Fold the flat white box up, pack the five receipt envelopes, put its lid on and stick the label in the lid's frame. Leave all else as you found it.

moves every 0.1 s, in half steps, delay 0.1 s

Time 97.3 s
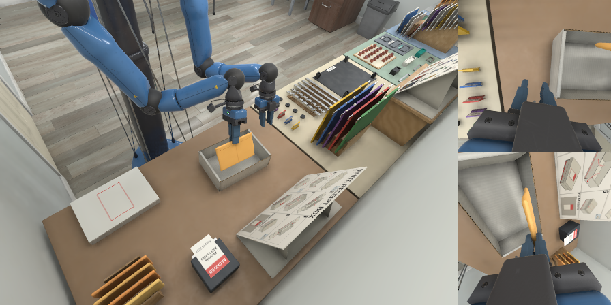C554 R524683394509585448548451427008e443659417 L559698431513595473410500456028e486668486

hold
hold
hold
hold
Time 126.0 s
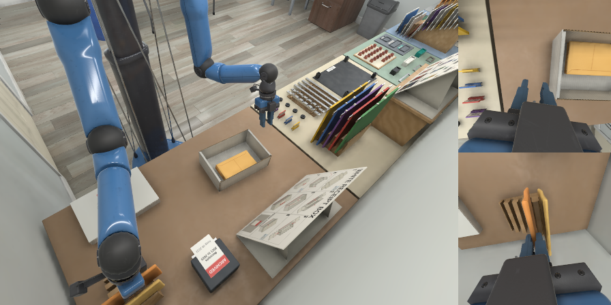C554 R454679270486598485565498424008e431639352 L559698431513595473410500456028e486668486

R550502592493502495500
R550504590493502493500
R550506590493504493500
R550506592493504495500
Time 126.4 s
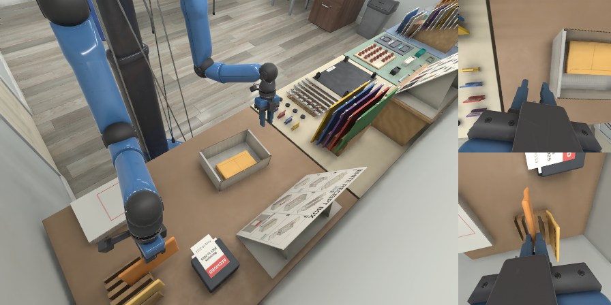C554 R465679289490597479563490423008e432651368 L559698431513595473410500456028e486668486

R550502594493502495500
R550502594493502493500
R550504592493502493500
R550504590493502493500
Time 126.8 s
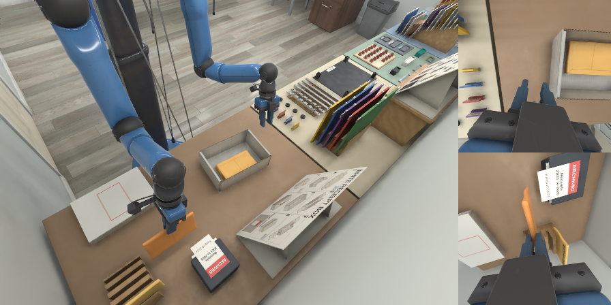C554 R476680309494596473561482423008e432658382 L558698431513595473410500456028e486668486

R552504589493502493500
R552504589493502495500
R550504590493502495500
R550502590493502493500
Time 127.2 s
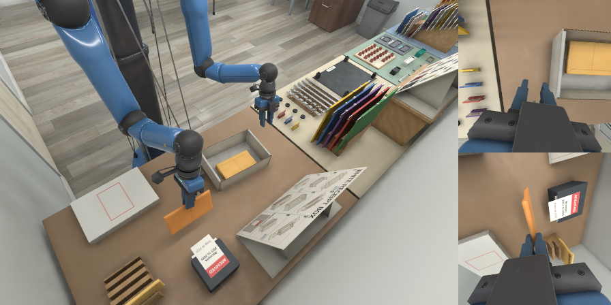C554 R488681329498594467559475423008e432661393 L558698431513595473410500456028e486668486

R550502590493504493500
R550504590493504493500
R550504590493502493500
R550502590491502493500
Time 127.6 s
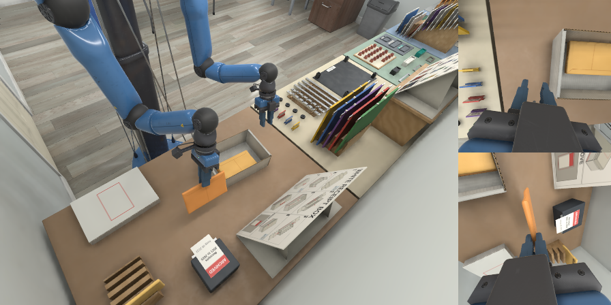C554 R499682349501592461556467424008e432663401 L558698431513595473410500456028e486668486

R549502588491502493500
R550504590493502495500
R550504590493502493500
R550502590493502493500
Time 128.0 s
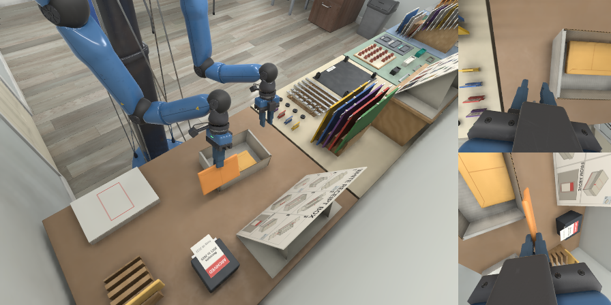C554 R510683369505589455553460425008e435662408 L558698431513595473410500456028e486668486

R552502589493502493500
R549502588493502493500
R545502582493500495500
R537502569495500495500
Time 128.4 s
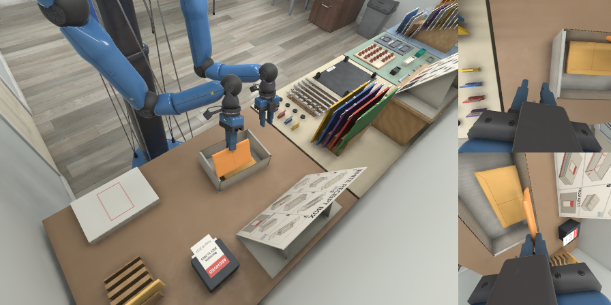C554 R521683388508586449549452427008e442659415 L558698431513595473410500456028e486668486

R522500541
hold
R500498500500500500500
hold
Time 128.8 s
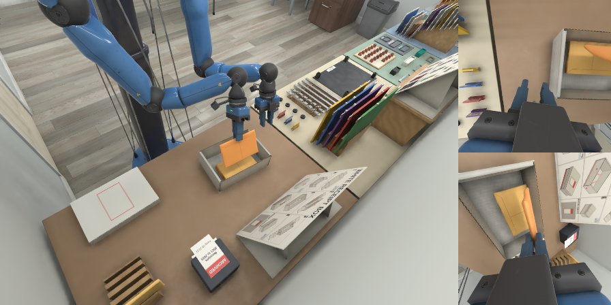C554 R525684396510585448548450428008e444658418 L559698432513595472410500456028e486668486

R502504498
R506522489502500502500
R511540482505500503500
R513550478507500503500
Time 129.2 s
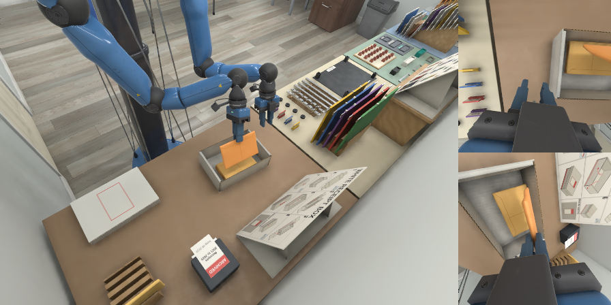C554 R526687394509585449549452427008e444658416 L558698432513595472410500456028e486668486

R513556478507500503535
R511554482505500503500
R508548487505500503540
R500540500513500508540
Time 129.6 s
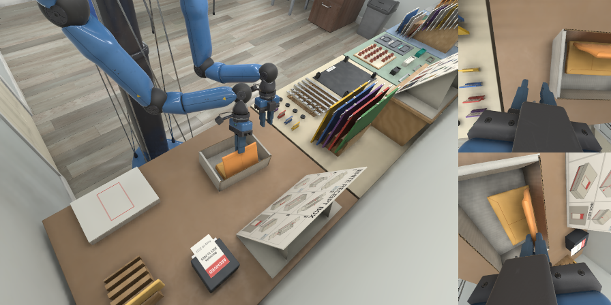C554 R529698390506588452550456425014e446657415 L559698431513595473410500456028e486668486

R492538513524500515540
R488542516527500516534
R490548516522500515500
R492550511518500511500
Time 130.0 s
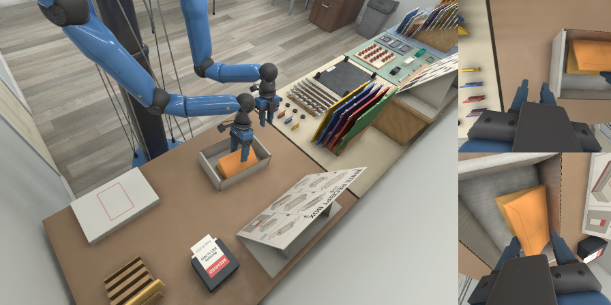C554 R527708392496594467553474419076e450655412 L558698431513595472410500456028e486668486

R493546509513500506500
R497528507507500503500
R498508502
hold
